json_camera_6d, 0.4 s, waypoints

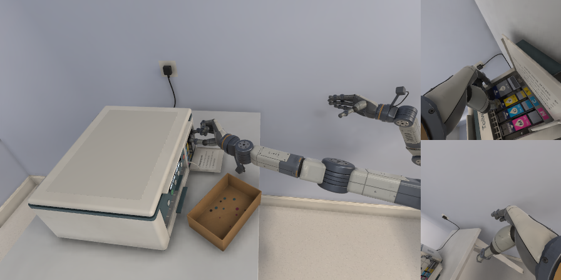R 495 -132 988, -97 16 20, 4 -67 74, 96, tips 15 -12 123, 21 106 124, 4 106 125, -13 107 122, -28 104 102. L -58 -17 924, -97 1 26, -19 65 -73, 20, tips 15 -21 125, 15 -68 125, 6 -44 74, -10 -40 66, -21 -39 59. Camera 1448, -7 -75 -65
{"right": {"position": [0.495, -0.132, 0.988], "rotation": [-0.254, -0.722, -0.643, 0.042, -0.673, 0.739], "gripper": 0.096, "thumb": [0.015, -0.012, 0.123], "index": [0.021, 0.106, 0.124], "middle": [0.004, 0.106, 0.125], "ring": [-0.013, 0.107, 0.122], "little": [-0.028, 0.104, 0.102]}, "left": {"position": [-0.058, -0.017, 0.924], "rotation": [0.176, 0.757, 0.629, -0.187, 0.653, -0.734], "gripper": 0.020, "thumb": [0.015, -0.021, 0.125], "index": [0.015, -0.068, 0.125], "middle": [0.006, -0.044, 0.074], "ring": [-0.010, -0.040, 0.066], "little": [-0.021, -0.039, 0.059]}}

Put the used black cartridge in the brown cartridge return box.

{"right": {"position": [0.495, -0.132, 0.988], "rotation": [-0.254, -0.722, -0.643, 0.042, -0.672, 0.739], "gripper": 0.096, "thumb": [0.015, -0.012, 0.123], "index": [0.021, 0.106, 0.124], "middle": [0.004, 0.106, 0.125], "ring": [-0.013, 0.107, 0.122], "little": [-0.028, 0.104, 0.102]}, "left": {"position": [-0.059, -0.023, 0.920], "rotation": [0.175, 0.756, 0.631, -0.181, 0.654, -0.734], "gripper": 0.027, "thumb": [0.015, -0.020, 0.124], "index": [0.015, -0.079, 0.126], "middle": [0.006, -0.044, 0.074], "ring": [-0.010, -0.040, 0.066], "little": [-0.021, -0.039, 0.059]}}
